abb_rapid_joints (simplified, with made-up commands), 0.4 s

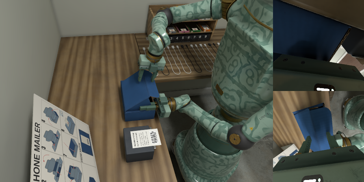R joints 73 32 -75 109 102 -119 25, 466 -120 154, 18 -2 -98, -98 4 -18, 52. L joints 29 5 -75 77 -51 -84 131, 506 -13 82, 100 1 9, -1 100 -6, 2. Torso joints 349. Base. Camera 658 535 766, -15 -68 -71, -98 19 3
T_ROB_R: MoveAbsJ [73.1,32.0,-75.0,109.5,101.7,-118.5,24.6], v10, fine, tool0;
T_ROB_R: g_MoveTo 51.9;
T_ROB_L: MoveAbsJ [29.0,4.8,-74.7,76.8,-51.3,-84.4,130.8], v10, fine, tool0;
T_ROB_L: g_MoveTo 2.3;
Set_torso [349.2];
Set_base [0.0,0.0,0.0];

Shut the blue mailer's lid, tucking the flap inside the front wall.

T_ROB_R: MoveAbsJ [65.8,32.8,-75.7,113.6,77.7,-112.9,23.1], v80, fine, tool0;
T_ROB_R: g_MoveTo 36.4;
T_ROB_L: MoveAbsJ [28.9,4.6,-74.5,76.6,-51.0,-84.5,130.7], v10, fine, tool0;
T_ROB_L: g_MoveTo 0.4;
